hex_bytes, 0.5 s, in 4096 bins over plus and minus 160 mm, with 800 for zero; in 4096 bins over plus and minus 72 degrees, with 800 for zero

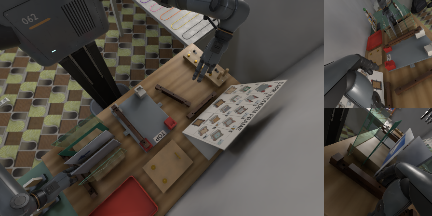R -385 780 -62, 1 100 2, 70 -3 71, 85, tips 17 -5 124, 28 97 125, 6 97 125, -13 41 67. L 196 560 386, 0 100 -1, 45 1 89, 96, tips 17 13 122, 29 -106 123, 6 -107 125, -13 -40 67. Base. Camera 805, 4 94 34, 100 -4 0

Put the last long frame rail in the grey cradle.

7FD8008308008008002F97FE8327FF8007D08008007D1800800800800800800800800800800000800800800800800800800800800800800800800800800
